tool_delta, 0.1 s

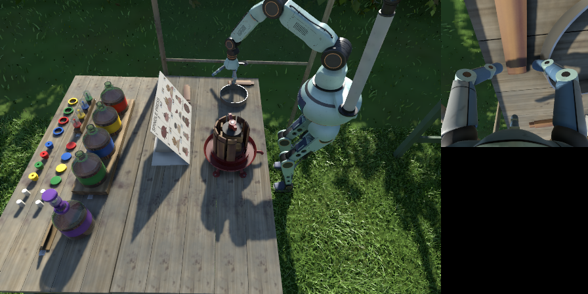R 94 1128 1431, 0 100 -3, -58 -3 -81, 109, tips 0 -31 146, 37 22 147, -98 57 127. Base. Camera 1165, 2 79 61, 100 -3 0

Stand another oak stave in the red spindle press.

R499501502500500500501t500500500i500500500m500500500
